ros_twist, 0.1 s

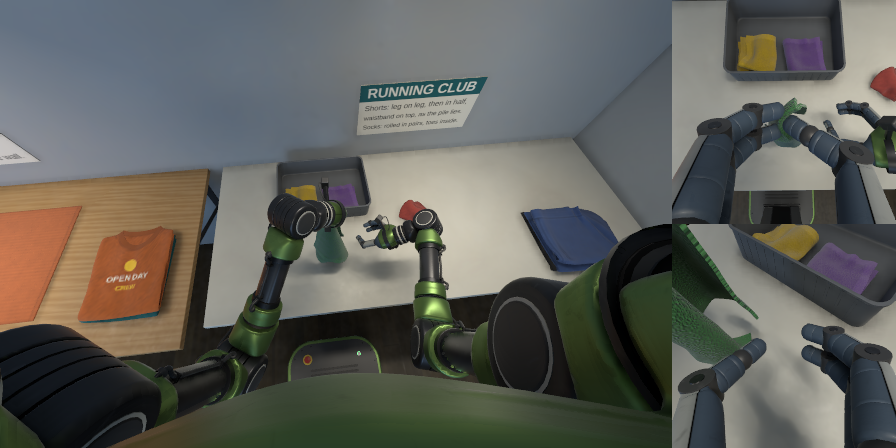R 509 -156 943, 53 53 -67, 71 -71 0, 33, tips 0 -26 146, 12 25 146, -12 24 146. L 484 -25 1151, 56 0 -83, -9 -99 -6, 0, tips 0 7 141, 12 -8 144, -12 -8 144. Base. Camera 98 -8 1775, 48 -5 -87, -11 -99 0

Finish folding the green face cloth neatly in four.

right_twist: {linear: {x: -0.009, y: 0.105, z: -0.005}, angular: {x: 0.34, y: -0.36, z: 0.46}}
right_gripper: {position: 0.034}
right_thumb: {thumb_x: 0.000, thumb_y: 0.000, thumb_z: 0.000}
right_index: {index_x: 0.000, index_y: 0.000, index_z: 0.000}
right_middle: {middle_x: 0.000, middle_y: 0.000, middle_z: 0.000}
left_twist: {linear: {x: 0.000, y: 0.000, z: 0.000}, angular: {x: 0.00, y: 0.00, z: 0.00}}
left_gripper: {position: 0.000}
left_thumb: {thumb_x: 0.000, thumb_y: 0.000, thumb_z: 0.000}
left_index: {index_x: 0.000, index_y: 0.000, index_z: 0.000}
left_middle: {middle_x: 0.000, middle_y: 0.000, middle_z: 0.000}
cmd_vel: {linear: {x: 0.000, y: 0.000}, angular: {z: 0.00}}
